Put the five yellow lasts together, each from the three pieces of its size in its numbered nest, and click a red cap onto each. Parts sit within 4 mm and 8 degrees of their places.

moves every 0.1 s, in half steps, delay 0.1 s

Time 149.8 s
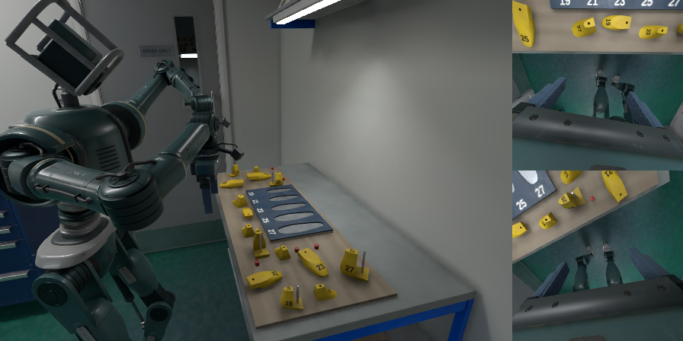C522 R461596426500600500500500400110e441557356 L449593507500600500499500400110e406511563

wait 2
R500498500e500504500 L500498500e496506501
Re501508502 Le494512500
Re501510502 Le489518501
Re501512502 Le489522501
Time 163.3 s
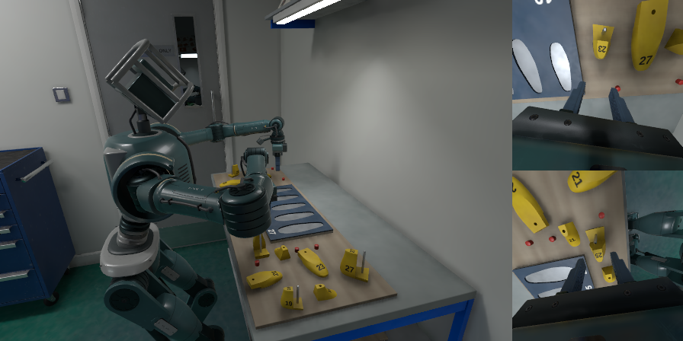C522 R493625440499600500403499477045e488570365 L522627571500600500508500600043e449582585

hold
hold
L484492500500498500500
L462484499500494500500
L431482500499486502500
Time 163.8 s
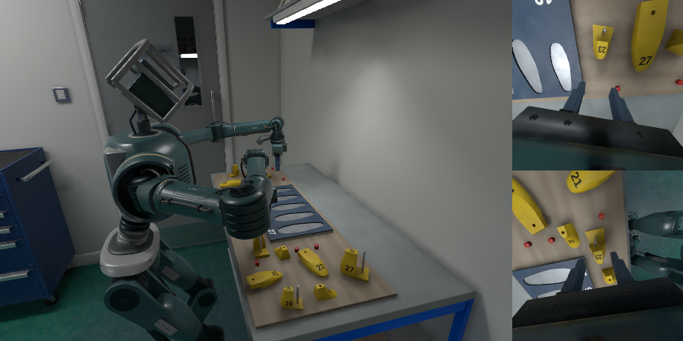C522 R493626440499600500403499477045e488571365 L521626571500600500508500600043e448582586

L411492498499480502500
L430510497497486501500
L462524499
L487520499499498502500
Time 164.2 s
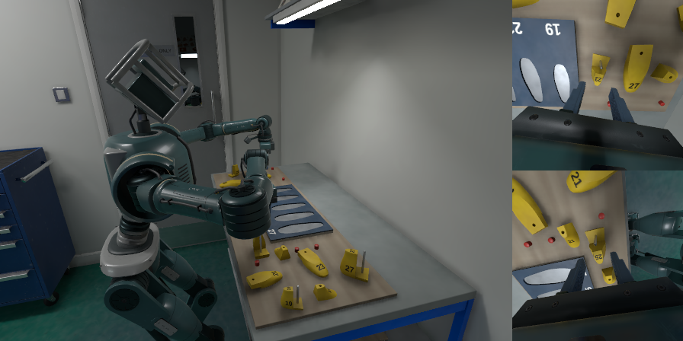C522 R493626440499600500403499477045e488571365 L507624571500600500498500600043e435583594

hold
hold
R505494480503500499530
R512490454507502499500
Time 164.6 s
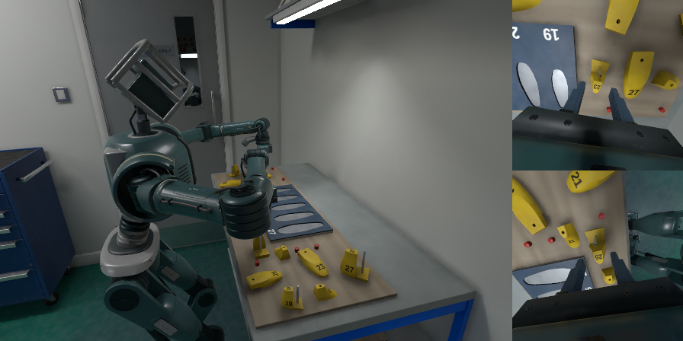C522 R493626440499600500403499477045e488571365 L504627571500600500497500600043e434583594

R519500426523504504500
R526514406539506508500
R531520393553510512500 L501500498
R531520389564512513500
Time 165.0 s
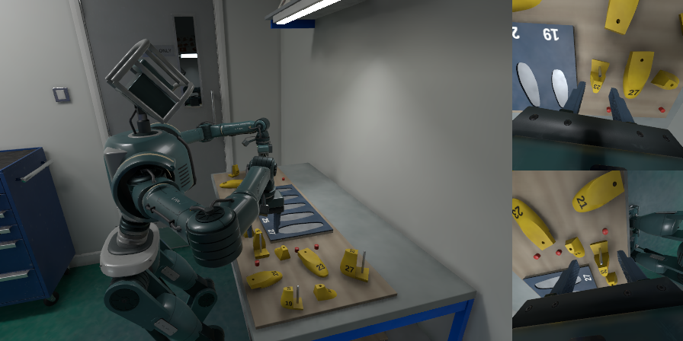C522 R497626426496599516402500480074e470575348 L504627571500600499497501600043e434583594

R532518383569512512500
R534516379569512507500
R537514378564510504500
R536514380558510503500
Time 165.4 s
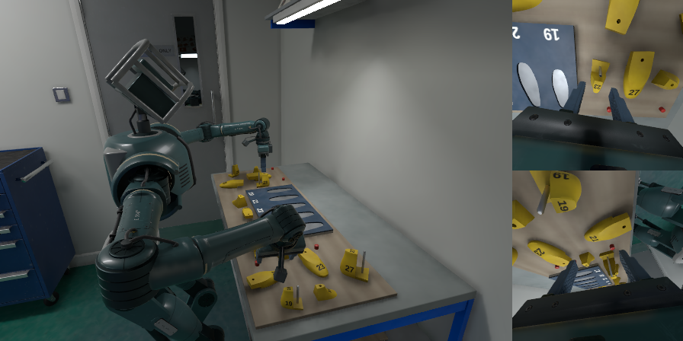C522 R503629406491582556401498487075e441579336 L504627571500600499497501600043e434584594

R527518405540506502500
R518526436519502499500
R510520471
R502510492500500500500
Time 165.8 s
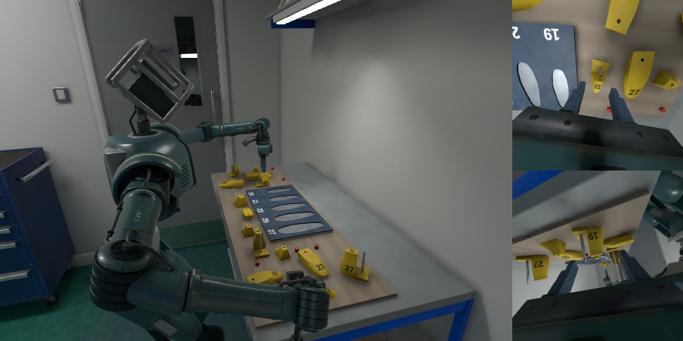C522 R510633382495556583400500494075e441579336 L504627571500600500497500600043e434584594

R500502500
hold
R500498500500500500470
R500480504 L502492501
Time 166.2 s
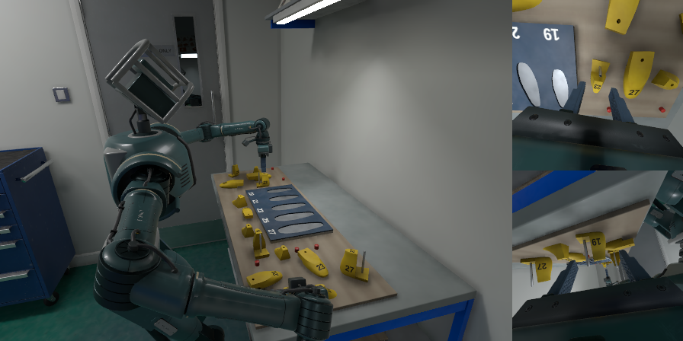C522 R511635381495556583400500494075e442579336 L504627571500600500497500600043e434584594

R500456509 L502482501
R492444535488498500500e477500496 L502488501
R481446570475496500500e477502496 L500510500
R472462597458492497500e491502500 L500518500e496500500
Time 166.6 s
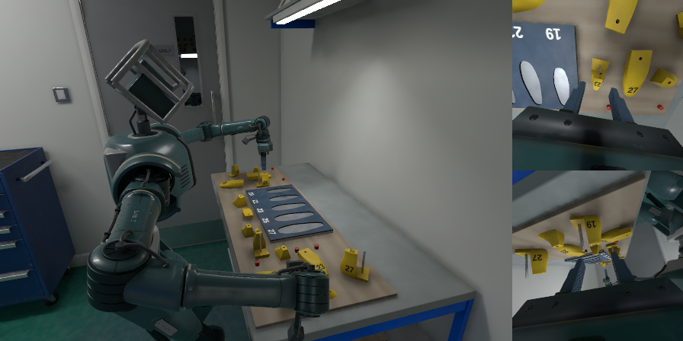C522 R509626386494561579400499493045e440579336 L505625571500600500497500600043e434583594

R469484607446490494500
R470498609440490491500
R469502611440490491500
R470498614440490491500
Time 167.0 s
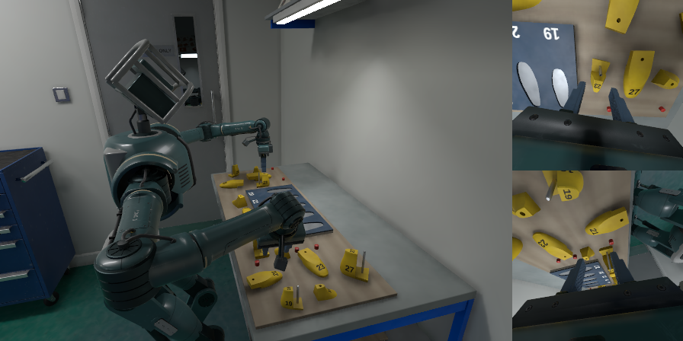C522 R502623408493587549401500485045e443579336 L505627571500600500497500600043e434583594

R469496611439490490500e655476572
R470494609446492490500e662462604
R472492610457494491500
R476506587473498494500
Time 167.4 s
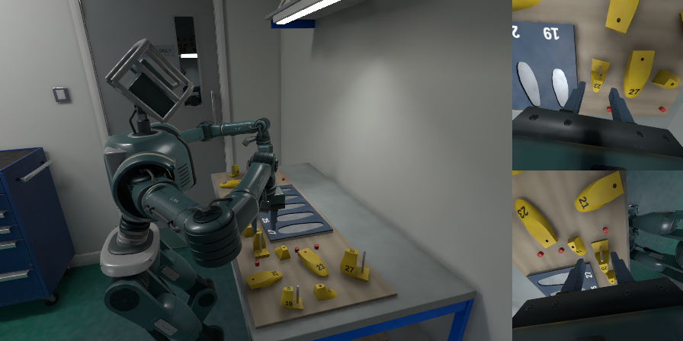C522 R496622431498600509402500478045e474574351 L505628571500600500497500600043e434583594

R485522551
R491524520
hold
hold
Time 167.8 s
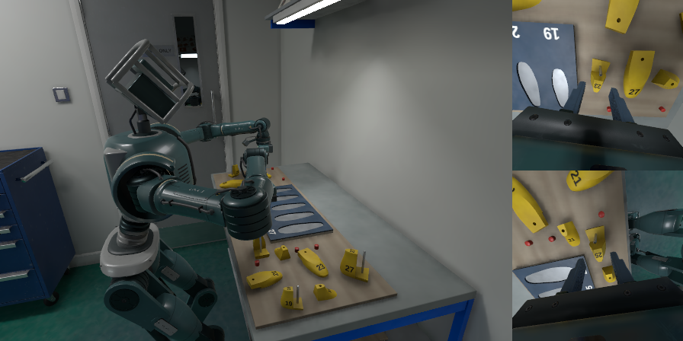C522 R493625441500600500402500478045e488572366 L505627571500600500497500600043e434583594

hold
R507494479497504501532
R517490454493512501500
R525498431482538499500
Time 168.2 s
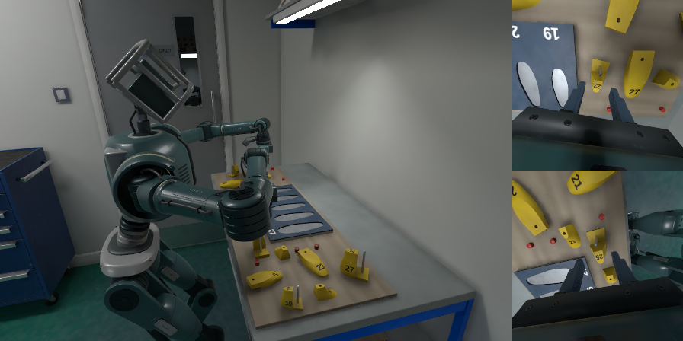C522 R494624438500600499402499480054e487572365 L505627571500600500497500600043e434583594

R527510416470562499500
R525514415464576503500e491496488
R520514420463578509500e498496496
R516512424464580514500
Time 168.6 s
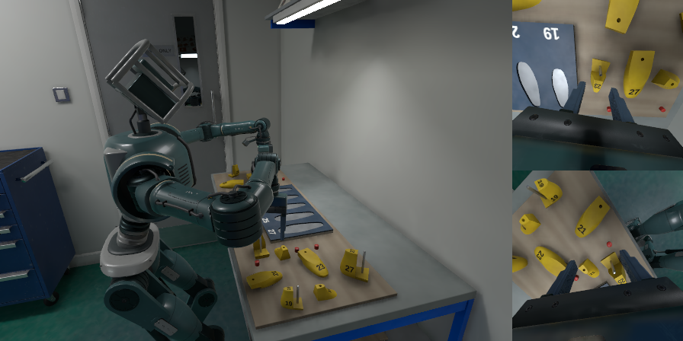C522 R499626424496598482402499518077e483572360 L505627571500600500497500600043e434583594

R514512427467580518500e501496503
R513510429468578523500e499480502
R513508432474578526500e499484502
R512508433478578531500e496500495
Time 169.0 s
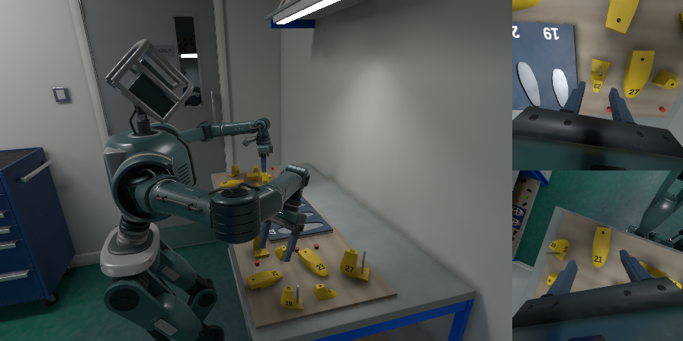C522 R502628407463588469433498575077e483570360 L505627571500600500497500600043e434583594

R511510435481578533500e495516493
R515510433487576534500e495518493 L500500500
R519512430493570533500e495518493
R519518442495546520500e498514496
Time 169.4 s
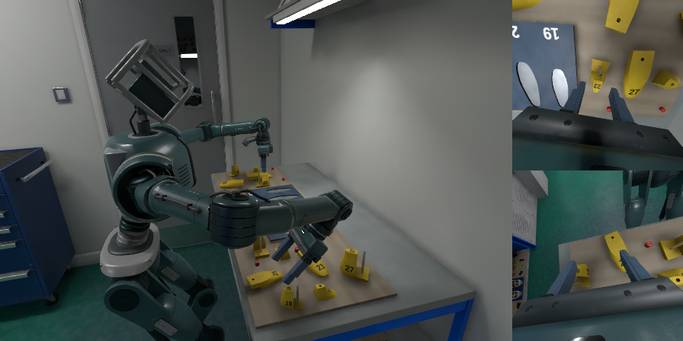C522 R506630393431572491485498599077e482572359 L505627571500600500497500600043e434583594

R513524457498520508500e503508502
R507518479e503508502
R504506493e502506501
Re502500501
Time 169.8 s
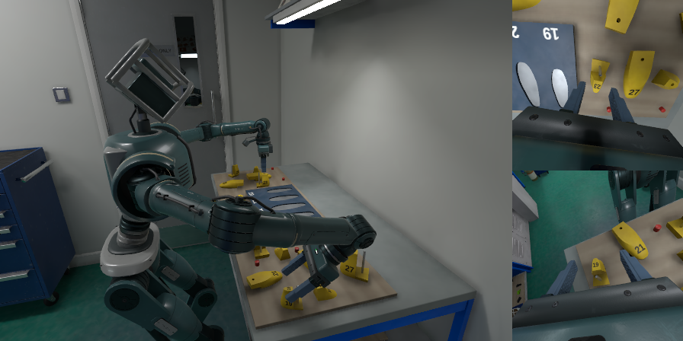C522 R508634385425567501500499600077e482574359 L505627571500600500497500600043e434583594

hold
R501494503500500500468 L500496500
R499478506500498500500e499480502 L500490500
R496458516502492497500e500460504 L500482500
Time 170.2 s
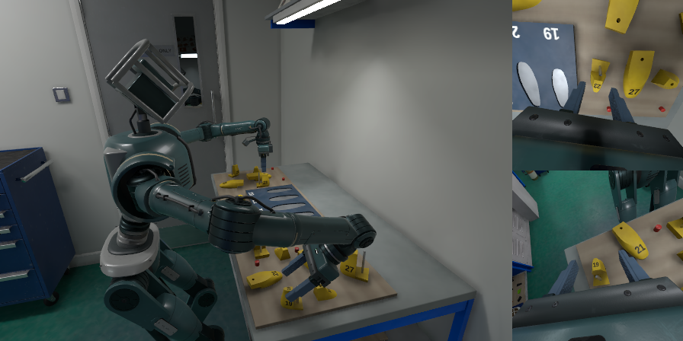C522 R508633385425567501500499600069e482574359 L505627571500600500497500600043e434583594

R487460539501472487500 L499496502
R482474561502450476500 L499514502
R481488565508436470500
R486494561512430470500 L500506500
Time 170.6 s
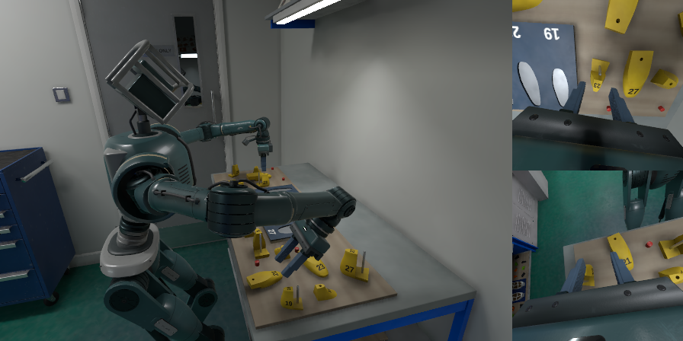C522 R505626395436575484474499597045e482567359 L505627571500600499497500600043e434583594

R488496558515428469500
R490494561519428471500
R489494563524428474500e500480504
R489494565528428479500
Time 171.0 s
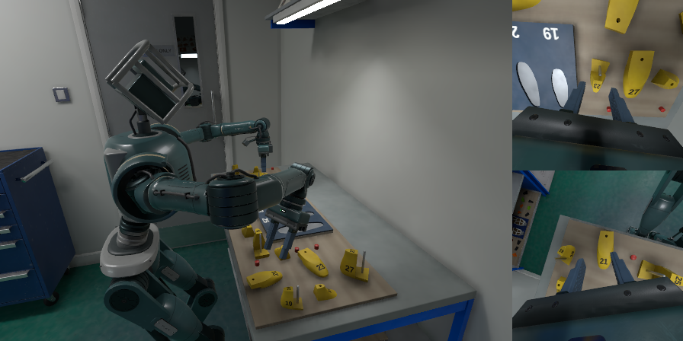C522 R503625405464588468433500575045e482563361 L505627571500600500497500600043e434583594

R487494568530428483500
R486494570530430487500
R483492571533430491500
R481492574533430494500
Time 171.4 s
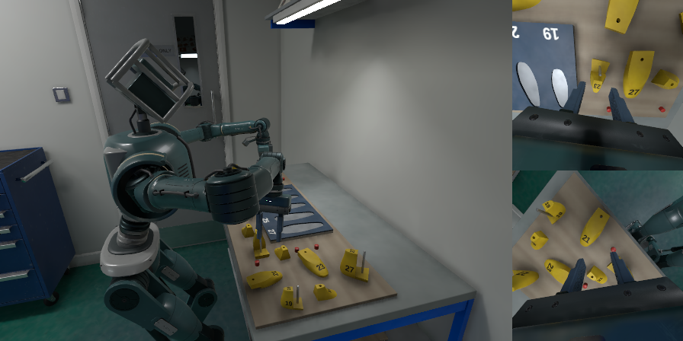C522 R500624421494598479403499524045e482561361 L505627571500600500497500600043e434583594

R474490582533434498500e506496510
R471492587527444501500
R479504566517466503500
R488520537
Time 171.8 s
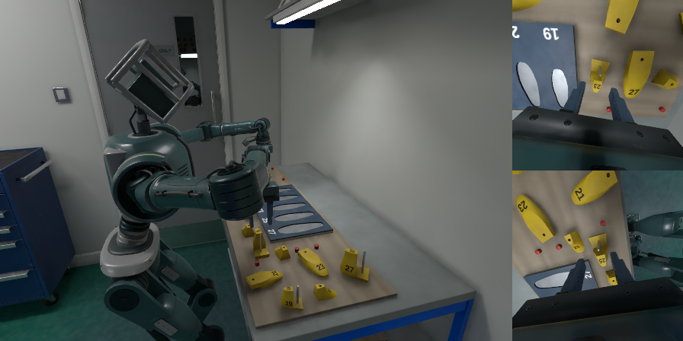C522 R494622438500600499402500480045e484560364 L505627571500600500497500600043e434583594

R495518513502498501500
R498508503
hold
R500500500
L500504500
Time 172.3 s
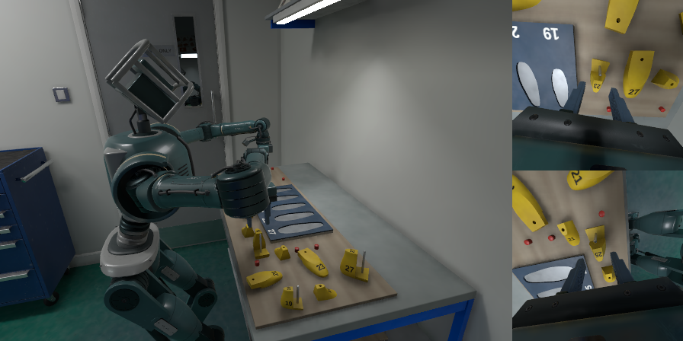C522 R493625441500600500403500477045e487561367 L505627571500600500497500600043e434583594

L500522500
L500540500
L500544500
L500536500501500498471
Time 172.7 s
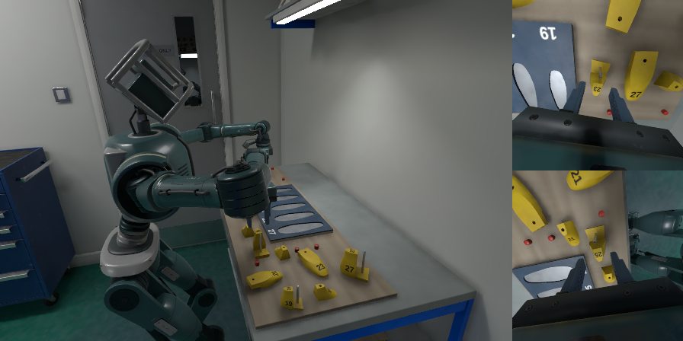C522 R493625441499600500403499477045e487561367 L505632571500600500497500600043e434584594

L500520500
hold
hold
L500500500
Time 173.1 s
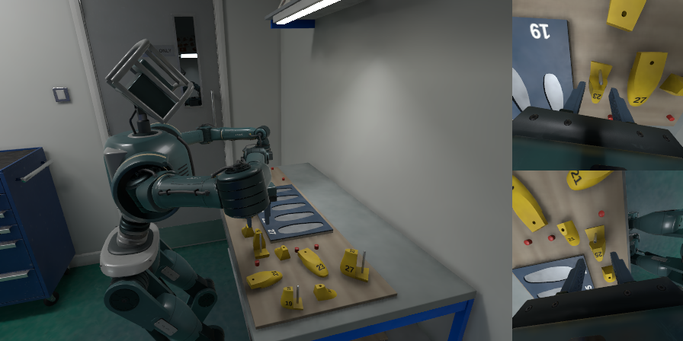C522 R493625441499600500403499477045e487561367 L505637571500600500497500600043e433586594

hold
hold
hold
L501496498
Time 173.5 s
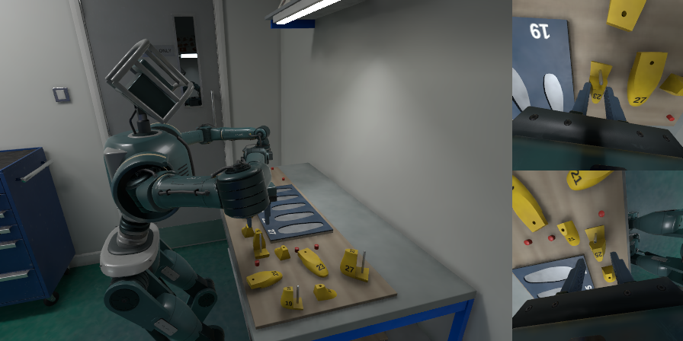C522 R493625441499600500403499477045e487561367 L505637571500600500497500600026e433586594

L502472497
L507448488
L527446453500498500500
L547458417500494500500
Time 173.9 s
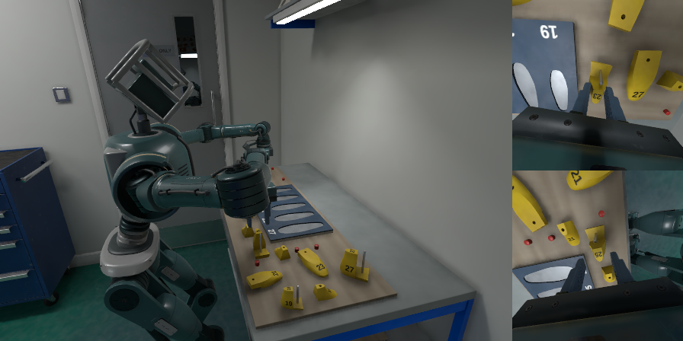C522 R493625441499600500403499477045e487561367 L505631570500600500497500600025e434585594

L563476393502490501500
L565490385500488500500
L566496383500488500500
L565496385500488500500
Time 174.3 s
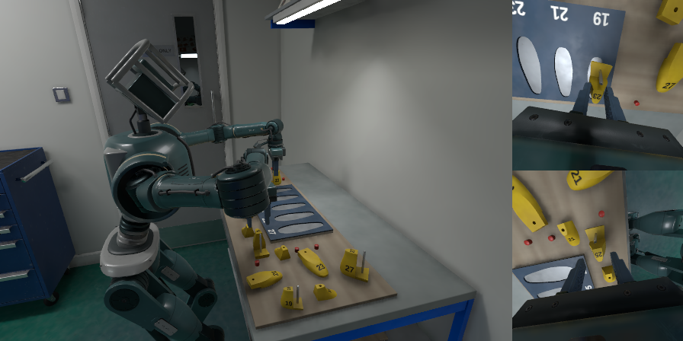C522 R493625441499600500403499477045e487561367 L517625549500600500490500600025e451583583

L565496385501488498500
L565496385499488497500
L563498389499490497500
L557504399498494499500
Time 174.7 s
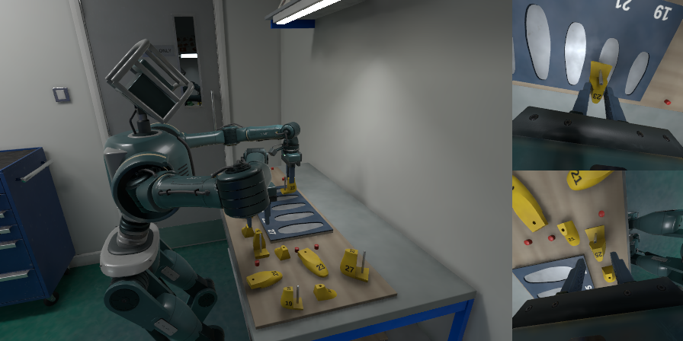C522 R493625441499600500403499477045e487561367 L531625525500600500482500598025e468582564

L537518436
L516530477501498498500
L504524500
L501510503
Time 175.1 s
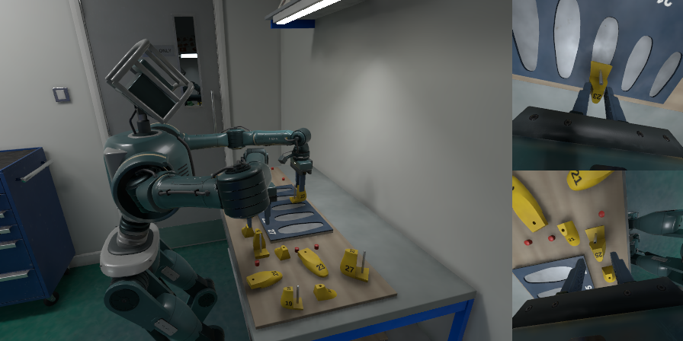C522 R493625441499600500403499477045e487561367 L539629511500600501478499598025e475582549

hold
hold
R499516497 L498512499
R498532495 L497522498
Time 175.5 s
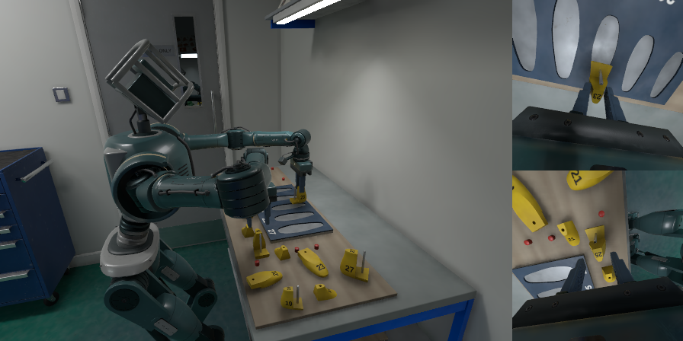C522 R493625441500600500403500477045e487561367 L539629511500600500478500598025e475582549

R499538493 L498524499
R500534496 L500518500
R501528498
R500524500499500502471 L499504502500500500513
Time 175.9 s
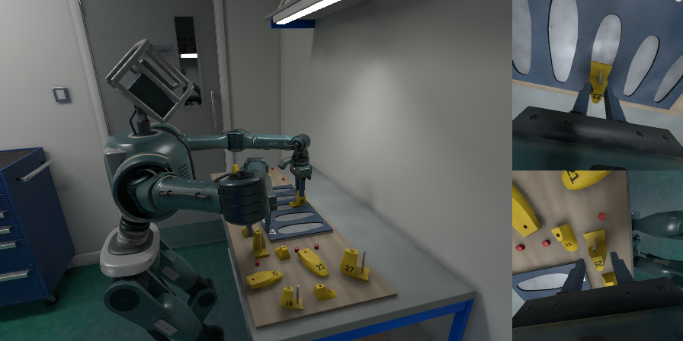C522 R493633440499600500403499477045e487564366 L539634510500600500478500598025e475585549

R500514500
hold
hold
hold
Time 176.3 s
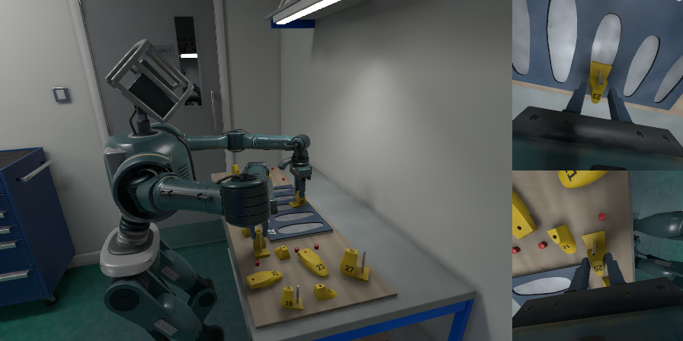C522 R493635440499600500403499477028e488566367 L539634511500600500478500598038e474585549

hold
R500496500 L500494500
R501472503 L499472502
R508450509500504500500e499472506 L496446507
R535446536501524498500e514462536 L476430535500498500500
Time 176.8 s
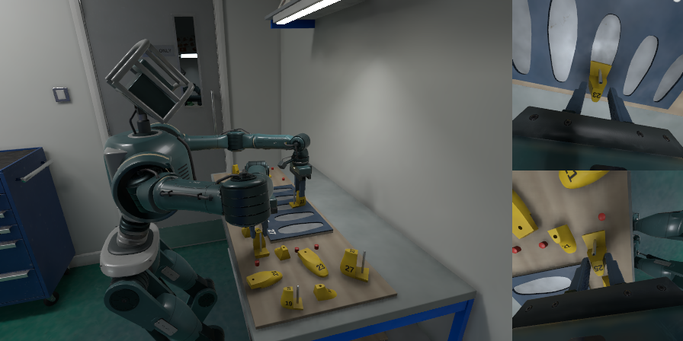C522 R493633440499600500403499477028e488565367 L539632511500600500478500598038e474584549

R562458565500546500500 L455430564500496500503
R575476579500566500500 L437456591499492502500
R576488577500578500500 L427484604499488502500
R573496574501582498500 L422500610499484502500
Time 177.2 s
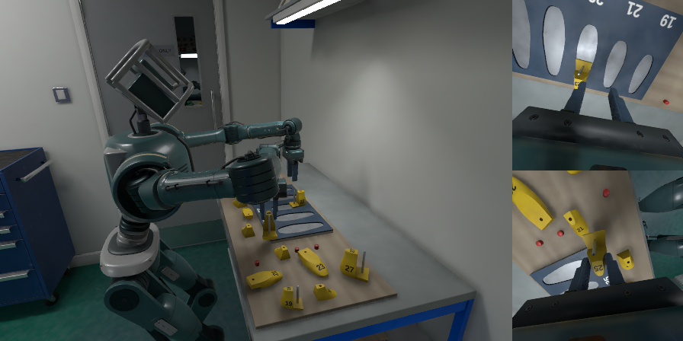C522 R502625450498600500400498500028e493559378 L532619520501600500476500597041e469579563

R573498574501584498500 L419504610499482502500
R572498575501584498500 L421504611500482500500
R573498574501586498500e518492590 L422504610500482500500
R575498575499584497500 L422504610501482503500
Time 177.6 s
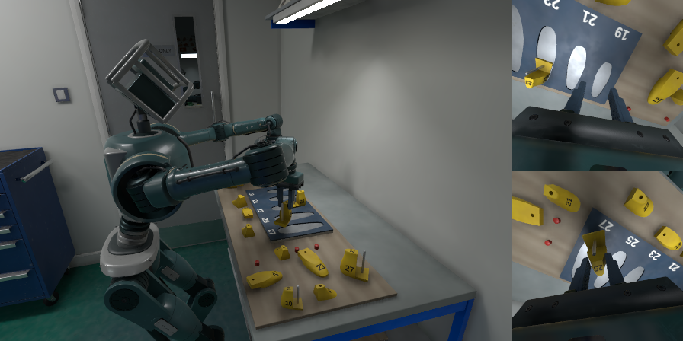C522 R517624466499600500418499557028e499558396 L516619543501600500465500594041e451581584

R575496575499580497500 L422502610501482503500
R577500578500566500500 L422502610499482502500
R576504573501548498500 L423502608499482502500
R549520548501524498500 L423502608499482502500
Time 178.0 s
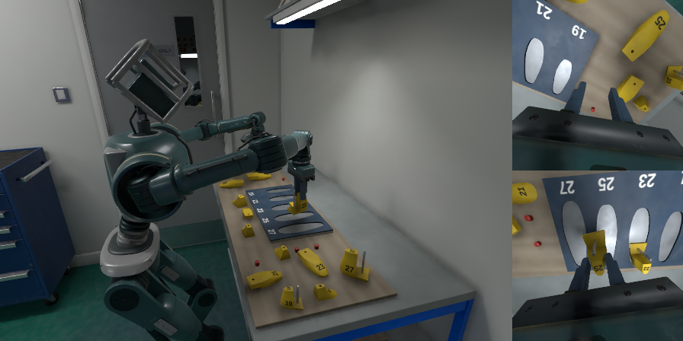C522 R535623484499600500468500595028e501559417 L498619569501600500452500587041e429582596

R521532519499508497500 L423502608502482501500
R506526501 L423500608502484501500
L424502606500486500500
L427512604500488500500
